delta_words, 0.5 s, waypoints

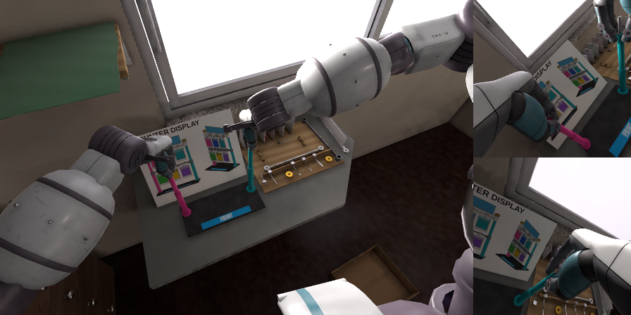R 16 574 535, 0 100 -1, -16 1 99, 4, tips 20 45 153, 30 72 154, 6 67 154. L -238 573 435, -1 100 -1, -1 -1 -100, 1, tips 24 -45 153, 29 -63 153, 6 -70 154. Base. Camera 865, -4 77 64, 100 5 0

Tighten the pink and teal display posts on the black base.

R left 2 away 1 cw 36 tipright 1 close 4t501504499i500497499m500499500 L left 5 near 1 tipaway 1 cw 37 tipright 1 close 1t499496499i500501499m500501499 B500500500
